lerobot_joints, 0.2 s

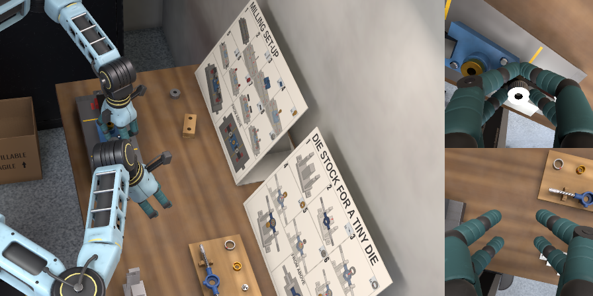R joints 82 54 -80 128 -114 82 -30, 463 -139 1036, 42 10 -90, 24 -97 0, 38, tips 19 -27 131, 19 27 131, -19 27 131, -19 -27 131. L joints 92 42 -104 109 -93 77 10, 435 135 944, 0 -1 -100, 54 -84 0, 0, tips 19 6 129, 19 -5 129, -19 -20 131, -19 20 130. Torso joints 743. Base. Camera 224 -1083 2387, 24 60 -76, 96 -28 8
{"right_j1.pos": 81.7, "right_j2.pos": 54.0, "right_j3.pos": -80.3, "right_j4.pos": 127.5, "right_j5.pos": -114.1, "right_j6.pos": 82.5, "right_j7.pos": -30.3, "right_grip.pos": 34, "right_thumb_x.pos": 18.6, "right_thumb_y.pos": -27.0, "right_thumb_z.pos": 131.2, "right_index_x.pos": 18.6, "right_index_y.pos": 26.8, "right_index_z.pos": 131.1, "right_middle_x.pos": -18.6, "right_middle_y.pos": 26.6, "right_middle_z.pos": 130.9, "right_ring_x.pos": -18.6, "right_ring_y.pos": -26.9, "right_ring_z.pos": 131.1, "left_j1.pos": 91.8, "left_j2.pos": 42.2, "left_j3.pos": -103.8, "left_j4.pos": 109.3, "left_j5.pos": -92.8, "left_j6.pos": 77.3, "left_j7.pos": 10.1, "left_grip.pos": 0, "left_thumb_x.pos": 18.6, "left_thumb_y.pos": 6.2, "left_thumb_z.pos": 129.3, "left_index_x.pos": 18.6, "left_index_y.pos": -4.7, "left_index_z.pos": 129.2, "left_middle_x.pos": -18.6, "left_middle_y.pos": -20.2, "left_middle_z.pos": 130.7, "left_ring_x.pos": -18.6, "left_ring_y.pos": 19.7, "left_ring_z.pos": 130.5, "t1.pos": 743.3, "forward.pos": 0.0, "left.pos": 0.0, "turn_left.pos": 0.0}

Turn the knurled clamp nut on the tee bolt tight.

{"right_j1.pos": 81.6, "right_j2.pos": 54.1, "right_j3.pos": -80.3, "right_j4.pos": 127.6, "right_j5.pos": -114.2, "right_j6.pos": 82.5, "right_j7.pos": -30.3, "right_grip.pos": 34, "right_thumb_x.pos": 18.6, "right_thumb_y.pos": -27.4, "right_thumb_z.pos": 130.5, "right_index_x.pos": 18.6, "right_index_y.pos": 27.1, "right_index_z.pos": 131.2, "right_middle_x.pos": -18.6, "right_middle_y.pos": 27.4, "right_middle_z.pos": 131.3, "right_ring_x.pos": -18.6, "right_ring_y.pos": -27.1, "right_ring_z.pos": 131.2, "left_j1.pos": 91.9, "left_j2.pos": 42.0, "left_j3.pos": -103.8, "left_j4.pos": 109.2, "left_j5.pos": -92.6, "left_j6.pos": 77.4, "left_j7.pos": 9.1, "left_grip.pos": 0, "left_thumb_x.pos": 18.6, "left_thumb_y.pos": 8.2, "left_thumb_z.pos": 129.3, "left_index_x.pos": 18.6, "left_index_y.pos": -5.6, "left_index_z.pos": 129.2, "left_middle_x.pos": -18.6, "left_middle_y.pos": -16.1, "left_middle_z.pos": 129.7, "left_ring_x.pos": -18.6, "left_ring_y.pos": 16.7, "left_ring_z.pos": 129.5, "t1.pos": 743.4, "forward.pos": -0.1, "left.pos": 0.2, "turn_left.pos": 0.0}
